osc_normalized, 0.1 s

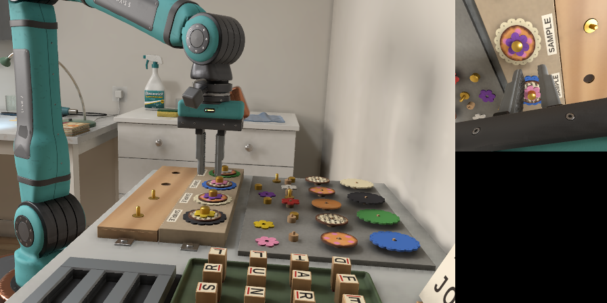R 548 -126 71, -1 0 -100, -97 -26 1, 20. Camera 847 -838 264, -34 92 -21, 93 36 3

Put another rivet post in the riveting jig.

[0.115, 0.079, 0.001, 0.000, 0.000, 0.000, 0.64]
